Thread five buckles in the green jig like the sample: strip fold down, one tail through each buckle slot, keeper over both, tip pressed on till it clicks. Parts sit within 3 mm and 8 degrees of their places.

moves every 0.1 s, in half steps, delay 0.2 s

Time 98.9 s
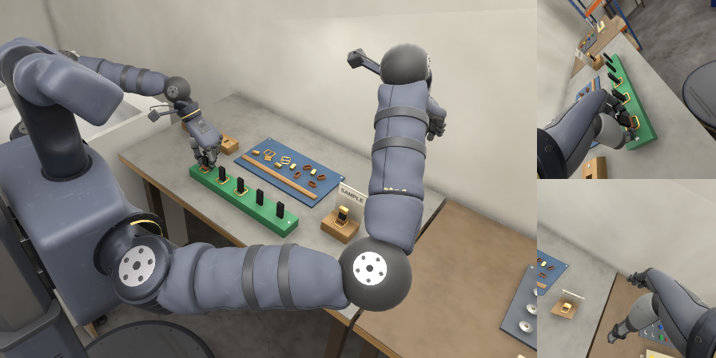C541 R570615416500600500574500568096t515488623i521606624m504606625r487607622l472604602e537607332 L461686482500600500422500563012t515471624i515432625m507455563r490457556l478458551e367629512

L498484499t500503500i500499500m500502507r500502506l501502506
L500466500m500500503r500501504l501501503e501482498
L500446500m500500502
L506434499t501501500m500500502r500500502l500500502
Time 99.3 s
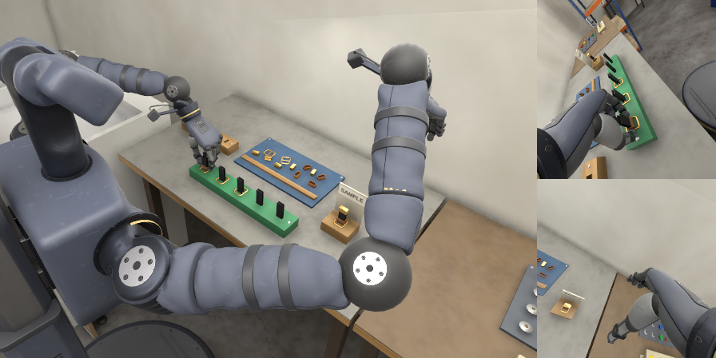C541 R570615416500600500574500568096t515488623i521606624m504606625r487607622l472604602e537607332 L461685482500600500422500563014t515474624i515432625m507457569r490460560l478460554e367629511

L532444495m500500502
L563464492500502500500m500500502r500500502
L594484489500504500500m500500502r500500502l500500502
L614494487500504500500m500500502r500500502e616482504
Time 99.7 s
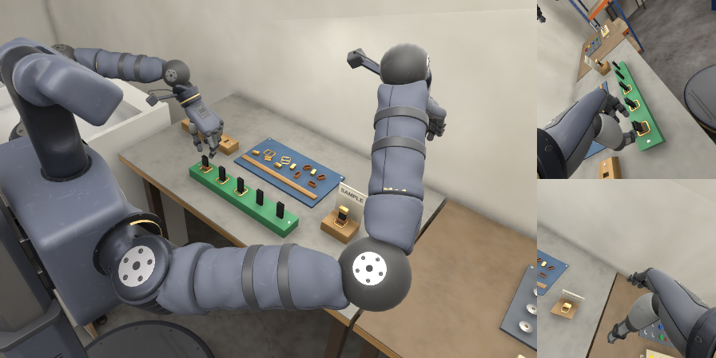C541 R570615416500600500574500568096t515488623i521606624m504606625r487607622l472604602e537607332 L464673481500600500422500563016t515475624i515431625m507457571r490460563l478460557e369624512

L623500484500504500500m500499502r500500502e626484494
L623500484501504498500
L623502484501504498500l501501501
L624500487500504500500
